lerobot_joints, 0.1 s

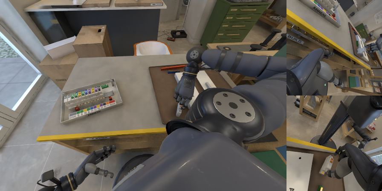R joints 89 115 -100 127 119 -93 -108, 187 -405 96, -1 -1 -100, -48 88 0, 38, tips 15 10 125, 15 83 125, 6 44 74, -10 40 66, -22 39 59. L joints -20 19 -13 127 75 -76 35, 236 9 24, -60 -78 -18, -76 49 42, 96, tips 15 12 123, 21 -106 124, 4 -106 125, -13 -107 122, -28 -104 102. Torso joints 583. Base. Head -43 53. Camera 105 -51 546, 44 -41 -80, -68 -73 0
{"right_j1.pos": 88.6, "right_j2.pos": 115.1, "right_j3.pos": -99.6, "right_j4.pos": 126.8, "right_j5.pos": 118.8, "right_j6.pos": -92.7, "right_j7.pos": -108.1, "right_grip.pos": 40, "right_thumb_x.pos": 15.1, "right_thumb_y.pos": 9.8, "right_thumb_z.pos": 124.5, "right_index_x.pos": 15.1, "right_index_y.pos": 82.9, "right_index_z.pos": 125.2, "right_middle_x.pos": 6.5, "right_middle_y.pos": 43.6, "right_middle_z.pos": 74.4, "right_ring_x.pos": -9.5, "right_ring_y.pos": 40.0, "right_ring_z.pos": 66.1, "right_little_x.pos": -21.6, "right_little_y.pos": 39.1, "right_little_z.pos": 59.0, "left_j1.pos": -19.8, "left_j2.pos": 19.2, "left_j3.pos": -13.0, "left_j4.pos": 127.0, "left_j5.pos": 75.3, "left_j6.pos": -76.2, "left_j7.pos": 34.6, "left_grip.pos": 100, "left_thumb_x.pos": 15.1, "left_thumb_y.pos": 12.0, "left_thumb_z.pos": 123.1, "left_index_x.pos": 21.1, "left_index_y.pos": -105.7, "left_index_z.pos": 124.2, "left_middle_x.pos": 4.0, "left_middle_y.pos": -106.2, "left_middle_z.pos": 125.3, "left_ring_x.pos": -12.5, "left_ring_y.pos": -106.9, "left_ring_z.pos": 121.5, "left_little_x.pos": -28.1, "left_little_y.pos": -104.4, "left_little_z.pos": 102.2, "t1.pos": 582.7, "forward.pos": 0.0, "left.pos": 0.0, "turn_left.pos": 0.0, "pan.pos": -42.9, "tilt.pos": 52.7}

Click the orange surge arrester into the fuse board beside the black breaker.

{"right_j1.pos": 87.4, "right_j2.pos": 114.4, "right_j3.pos": -102.3, "right_j4.pos": 126.1, "right_j5.pos": 117.0, "right_j6.pos": -89.7, "right_j7.pos": -109.8, "right_grip.pos": 33, "right_thumb_x.pos": 15.1, "right_thumb_y.pos": 13.8, "right_thumb_z.pos": 124.5, "right_index_x.pos": 15.1, "right_index_y.pos": 77.9, "right_index_z.pos": 125.2, "right_middle_x.pos": 5.7, "right_middle_y.pos": 43.0, "right_middle_z.pos": 73.7, "right_ring_x.pos": -9.5, "right_ring_y.pos": 40.0, "right_ring_z.pos": 66.1, "right_little_x.pos": -21.4, "right_little_y.pos": 39.1, "right_little_z.pos": 59.1, "left_j1.pos": -19.8, "left_j2.pos": 19.2, "left_j3.pos": -13.0, "left_j4.pos": 126.9, "left_j5.pos": 75.3, "left_j6.pos": -76.2, "left_j7.pos": 34.6, "left_grip.pos": 100, "left_thumb_x.pos": 15.1, "left_thumb_y.pos": 12.0, "left_thumb_z.pos": 123.1, "left_index_x.pos": 21.1, "left_index_y.pos": -105.7, "left_index_z.pos": 124.2, "left_middle_x.pos": 4.0, "left_middle_y.pos": -106.2, "left_middle_z.pos": 125.3, "left_ring_x.pos": -12.5, "left_ring_y.pos": -106.9, "left_ring_z.pos": 121.5, "left_little_x.pos": -28.1, "left_little_y.pos": -104.4, "left_little_z.pos": 102.2, "t1.pos": 582.7, "forward.pos": 0.0, "left.pos": 0.0, "turn_left.pos": 0.0, "pan.pos": -42.8, "tilt.pos": 52.7}
